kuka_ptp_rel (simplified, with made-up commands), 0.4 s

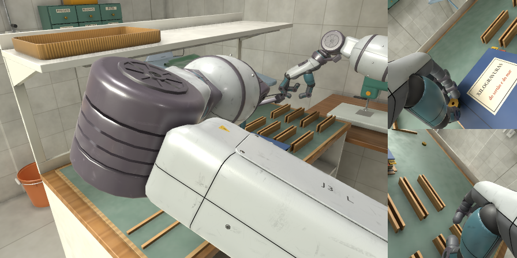R joints 129 51 -79 62 105 -71 -33, 928 -432 126, 0 0 -100, 75 66 0, 14, tips 24 34 133, 26 82 135, 9 54 93. L joints 151 31 -113 101 75 -56 64, 821 9 91, 1 0 -100, -97 24 -1, 13, tips 21 -41 153, 33 -76 154, 8 -75 153. Torso joints 285. Base. Camera 236 527 519, 76 -49 -43, -55 -83 -2

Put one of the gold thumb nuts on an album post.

R: PTP_REL {A1 0.03, A2 0.02, A3 -0.01, A4 0.11, A5 -0.04, A6 0.01, A7 0.09}
R: GRIP(13.7)
L: PTP_REL {A1 0.07, A2 0.40, A3 -0.12, A4 0.17, A5 0.01, A6 0.14, A7 -0.22}
L: GRIP(0.0)
